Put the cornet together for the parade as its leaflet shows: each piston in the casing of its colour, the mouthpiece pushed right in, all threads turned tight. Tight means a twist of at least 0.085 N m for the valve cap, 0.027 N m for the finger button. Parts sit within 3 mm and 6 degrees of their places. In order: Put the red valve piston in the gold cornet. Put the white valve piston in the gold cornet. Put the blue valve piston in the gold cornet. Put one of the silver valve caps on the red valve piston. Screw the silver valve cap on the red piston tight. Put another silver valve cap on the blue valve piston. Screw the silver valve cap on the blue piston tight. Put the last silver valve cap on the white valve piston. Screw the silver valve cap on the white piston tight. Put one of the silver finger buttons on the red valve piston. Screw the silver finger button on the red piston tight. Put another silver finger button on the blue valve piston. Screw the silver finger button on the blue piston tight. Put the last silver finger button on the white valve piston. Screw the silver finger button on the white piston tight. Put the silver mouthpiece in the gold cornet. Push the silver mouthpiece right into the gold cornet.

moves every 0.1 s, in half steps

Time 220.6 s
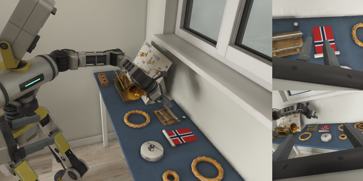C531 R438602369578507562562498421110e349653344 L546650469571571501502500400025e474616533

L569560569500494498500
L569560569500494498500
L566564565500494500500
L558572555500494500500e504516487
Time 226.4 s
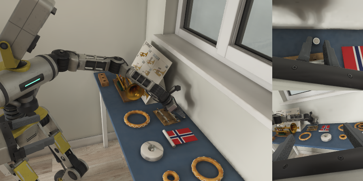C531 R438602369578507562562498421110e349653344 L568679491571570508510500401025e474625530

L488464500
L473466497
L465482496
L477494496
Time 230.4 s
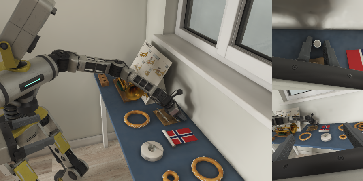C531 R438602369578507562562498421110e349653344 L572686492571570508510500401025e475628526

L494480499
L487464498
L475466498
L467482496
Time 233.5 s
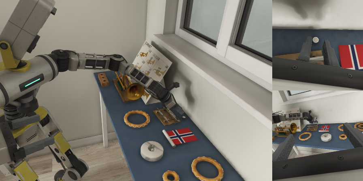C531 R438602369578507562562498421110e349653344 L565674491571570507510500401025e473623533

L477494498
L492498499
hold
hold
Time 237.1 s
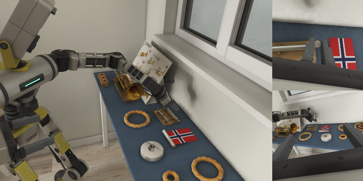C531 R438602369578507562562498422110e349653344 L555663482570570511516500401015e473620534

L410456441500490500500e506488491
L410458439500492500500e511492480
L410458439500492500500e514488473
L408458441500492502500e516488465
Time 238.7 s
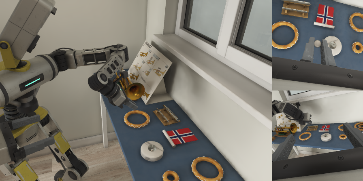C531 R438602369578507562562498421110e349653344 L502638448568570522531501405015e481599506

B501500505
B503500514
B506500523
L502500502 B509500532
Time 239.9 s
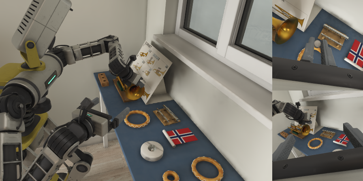C531 R485602402545507589589498455110e411653341 L509638501551570549569501428015e467599542

B520502580
B520502579
B520501578
B520501576
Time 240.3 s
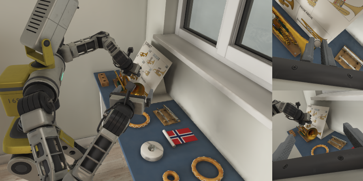C531 R503602429522507597598498478110e446653351 L503638530538570560584501446015e452599560

R500500500 B519501572
B517501567
B515501562
B514501555
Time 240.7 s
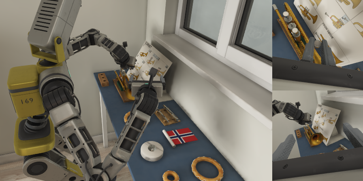C531 R513602453502507600600498498110e474653367 L493638552525570567593501464015e437599572

R500500498 B512501547
B510500539
L500498498 B508500531
L502498498 B506500522
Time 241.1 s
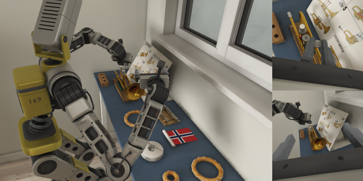C531 R517602466492507599600498508110e489653378 L486638563518570569597501474015e426599577

R500500498 B503500512
L502500498
hold
L500500500
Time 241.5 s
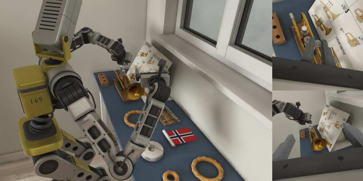C531 R517602469490507599599498510110e491653380 L485638565517570569597501476015e425599578

hold
hold
hold
L491514516e483496509
L481530532e468490516
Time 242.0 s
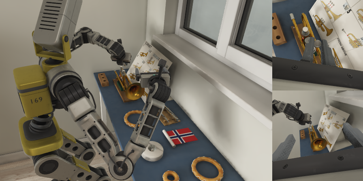C531 R517602469490507599599498510110e491653380 L484639566516570569597501476015e424599578

L480534536e464488516
L483530529e470492513
L489528520e483498507
L494528511500502500500
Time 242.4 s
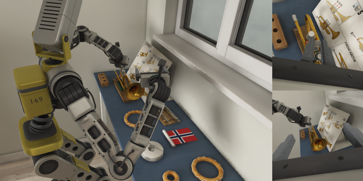C531 R517602469490507599599498510110e491653380 L481647573517570569597501476015e418597581

L499518504
hold
hold
L500500500
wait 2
L500502498
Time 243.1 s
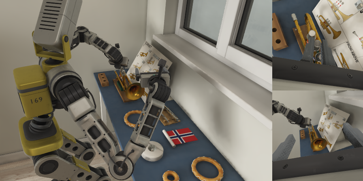C531 R517602469490507599599498510110e491653380 L480648573517570569597501475015e417598582

L500504498
L500506500
L500506500
L500506500
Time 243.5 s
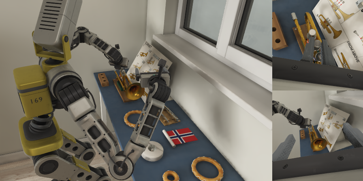C531 R517602469490507599599498510110e491653380 L480650573517570569597501475015e417599582

L500506500
L500504500
L500504500
hold
hold
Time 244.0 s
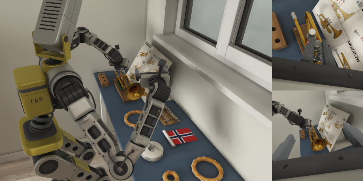C531 R517602469490507599599498510110e491653380 L480650573517570569597501475015e418599582

L500502500500500500510
L500502500500500500506
hold
hold
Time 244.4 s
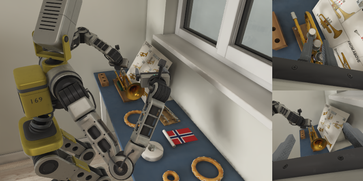C531 R517602469490507599599498510110e491653380 L480650573517570569597501475021e418599582

L500500500488488502500
L498500500466468504500
L498502500450450503500e502486498
L498502500441442500500
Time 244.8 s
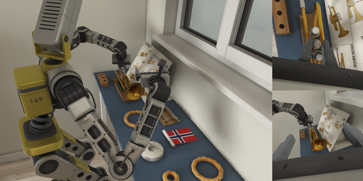C531 R517602469490507599599498510110e491653380 L480651573499587550600499503021e418598581

L499500496438440493500
L499504494436438485500
L499502496446434481500
L500502498462428482500e470510511
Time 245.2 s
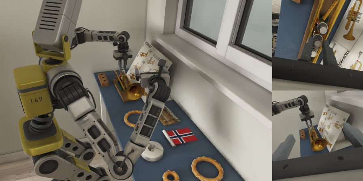C531 R517602469490507599599498510110e491653381 L480651572496600507586500550021e413602584

L502500498479424487500
L502500500493426493500
L500500500498446498500
L498500500500474500500
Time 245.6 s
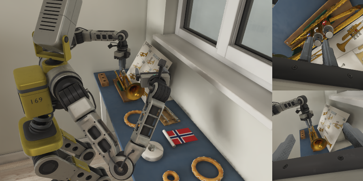C531 R517602469490507599599498510110e491653380 L480651572500600499555501584021e410602585

hold
L500500500
hold
L500500500500500500478
hold
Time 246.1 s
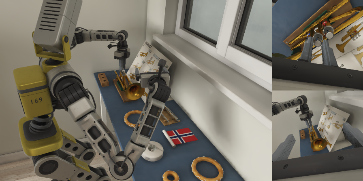C531 R517602469490507599599498510110e491653380 L480651572500600500554500584016e409602585

hold
hold
L500500500500524500500
L500500500500564500500
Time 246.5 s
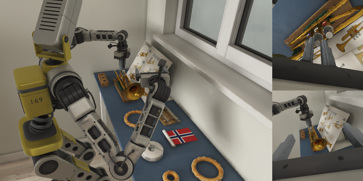C531 R517602469490507599599498510110e491653380 L480651572500600500559500580015e409602585

L500500500500592500500
L502500500500600500500
L502500500500602500500
L500500500500602500500
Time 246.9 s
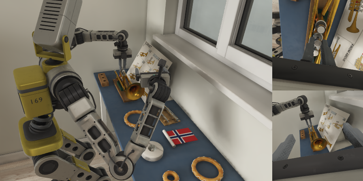C531 R517602469490507599599498510110e491653380 L480651572499600500598501520015e410603585

L500500502500602500500
L502500502500600498500e498496500
L502500500500578498500
L500500500500538498500
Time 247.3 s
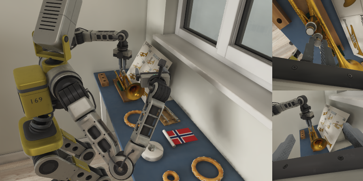C531 R517602469490507599599498510110e491653380 L480651572499600500588501453015e410603585

hold
hold
L500500500500500500510
L502500500500500500506
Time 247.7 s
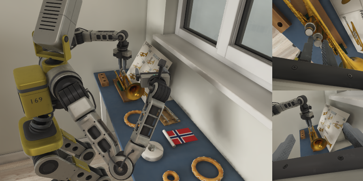C531 R517602469490507599599498510110e491653380 L480651572499600500586501449025e410603585

L500500500500492500500
L500500500500456500500
L500500500500420500500
L500502500500402500500
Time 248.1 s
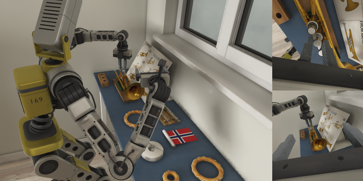C531 R517602469490507599599498510110e491653380 L480651572499600500598501478021e410603585

L500500500500400500500
L500500500500400500500
L500500500500398500500
L500500500500398500500e496494501
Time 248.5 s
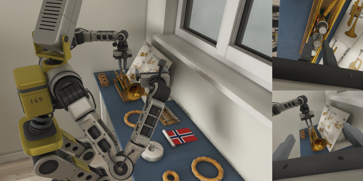C531 R517602469490507599599498510110e491653380 L480651572500600500586501552021e410603585

L500500500500406500500
L500500500500442500500
L500500500500478500500
hold
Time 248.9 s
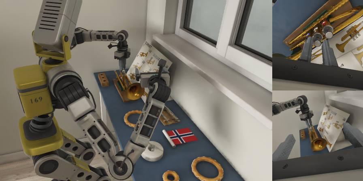C531 R517602469490507599599498510110e491653380 L480651572500600500554500584021e410603585

hold
L500500500500502500478
hold
hold
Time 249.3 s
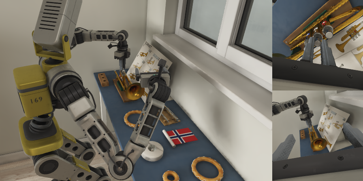C531 R517602469490507599599498510110e491653380 L480651572500600500554500584015e410603585

hold
L500500500500506500500
L500500500500542500500
L500500500500582500500
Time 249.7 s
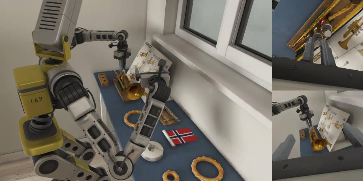C531 R517602469490507599599498510110e491653380 L480651572500600500571500570015e410603585

L500500500500598500500
L500500500500600500500
L500500500500602500500
L500500500500602500500e498498500
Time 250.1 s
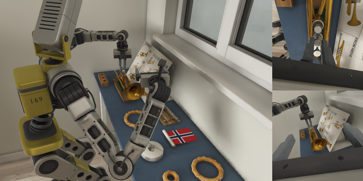C531 R517602469490507599599498510110e491653380 L480651572499600500600501501015e410604585

L500500500500600500500
L500500500500594500500
L500500500500560500500
hold
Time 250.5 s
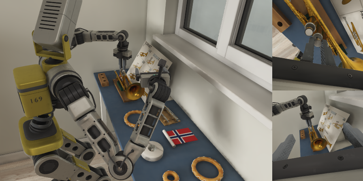C531 R517602469490507599599498510110e490653380 L480651572499600500587501450015e410603585

hold
L500500500500500498500
hold
hold
